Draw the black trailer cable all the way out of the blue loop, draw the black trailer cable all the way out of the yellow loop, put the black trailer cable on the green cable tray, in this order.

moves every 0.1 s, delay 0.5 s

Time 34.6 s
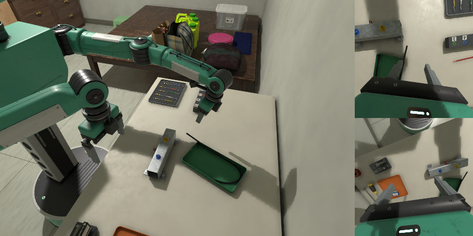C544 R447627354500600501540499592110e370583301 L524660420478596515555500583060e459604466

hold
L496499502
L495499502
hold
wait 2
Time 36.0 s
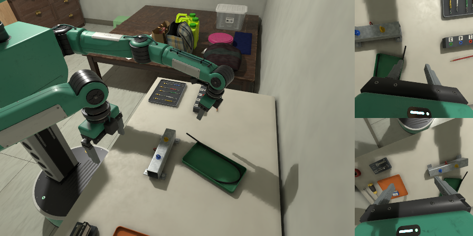C544 R447627353500600501540499592110e370583301 L524658421478596515556500583060e459603466

hold
hold
hold
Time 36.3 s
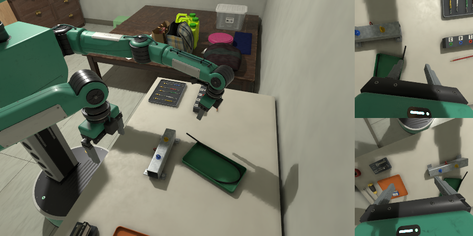C544 R447627353500600501540499592110e370583301 L524658421478596515556500583060e459603466

done
